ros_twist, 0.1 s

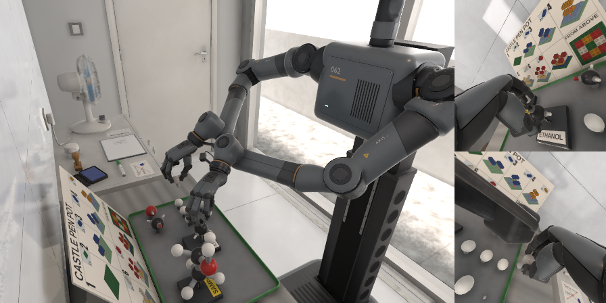R 559 -298 915, 16 0 -99, 98 -9 16, 19, tips 17 30 123, 25 65 124, 6 66 124, -14 43 57. L 567 -79 909, 20 24 -95, -83 -48 -29, 52, tips 17 -13 123, 27 -81 125, 6 -81 125, -13 -40 67. Base. Camera 838 536 1481, -44 -77 -47, -87 49 2

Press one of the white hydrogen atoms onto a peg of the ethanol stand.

right_twist: {linear: {x: 0.004, y: 0.017, z: 0.010}, angular: {x: 0.14, y: 0.10, z: -0.01}}
right_gripper: {position: 0.004}
right_thumb: {thumb_x: 0.000, thumb_y: 0.000, thumb_z: 0.000}
right_index: {index_x: 0.000, index_y: 0.000, index_z: 0.000}
right_middle: {middle_x: 0.000, middle_y: 0.000, middle_z: 0.000}
right_ring: {ring_x: 0.000, ring_y: 0.000, ring_z: 0.000}
left_twist: {linear: {x: 0.014, y: 0.008, z: -0.045}, angular: {x: 0.00, y: 0.00, z: 0.00}}
left_gripper: {position: 0.052}
left_thumb: {thumb_x: 0.000, thumb_y: 0.000, thumb_z: 0.000}
left_index: {index_x: 0.000, index_y: 0.000, index_z: 0.000}
left_middle: {middle_x: 0.000, middle_y: 0.000, middle_z: 0.000}
left_ring: {ring_x: 0.000, ring_y: 0.000, ring_z: 0.000}
cmd_vel: {linear: {x: 0.000, y: 0.000}, angular: {z: 0.00}}
